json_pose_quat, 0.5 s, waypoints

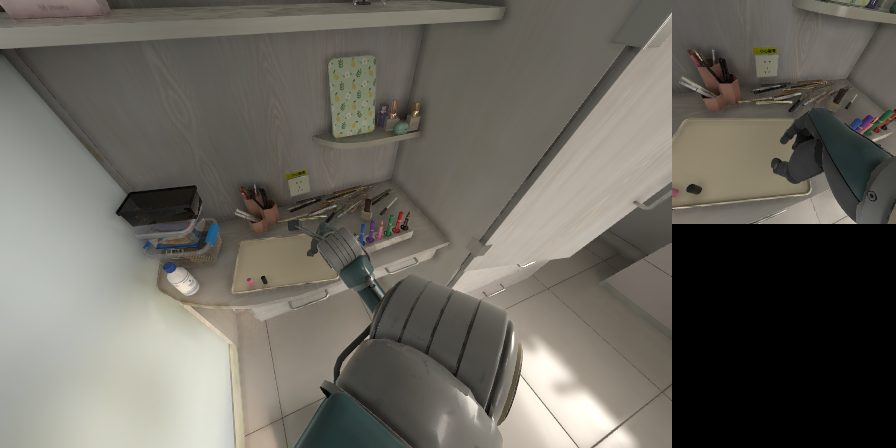R 397 -343 122, 44 19 -88, 39 -92 0, 14, tips 15 26 124, 15 68 126, 7 44 74, -10 41 66, -21 39 59. Base. Head -53 47. Camera 99 -67 658, 41 -54 -74, -80 -60 0
{"arm": {"position": [0.397, -0.343, 0.122], "rotation": [0.048, -0.949, -0.195, -0.241], "gripper": 0.014, "thumb": [0.015, 0.026, 0.124], "index": [0.015, 0.068, 0.126], "middle": [0.007, 0.044, 0.074], "ring": [-0.010, 0.041, 0.066], "little": [-0.021, 0.039, 0.059]}, "base": [0.000, 0.000, 0.000], "head": [-0.924, 0.825]}

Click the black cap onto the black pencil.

{"arm": {"position": [0.472, -0.213, 0.063], "rotation": [0.053, -0.946, -0.178, -0.266], "middle": [0.006, 0.043, 0.073], "ring": [-0.010, 0.041, 0.065], "little": [-0.021, 0.039, 0.060]}}
